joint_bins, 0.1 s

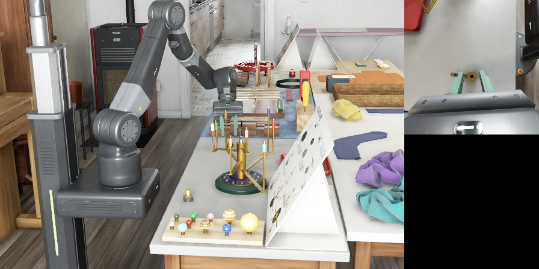R joints -58 44 86 -20 75 -32, 404 301 832, 8 -49 -87, -99 -16 1, 37. Torso joints 354. Camera 566 -1750 1435, -12 95 -28, 99 12 -2

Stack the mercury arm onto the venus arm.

128 131 129 128 125 129 86 128
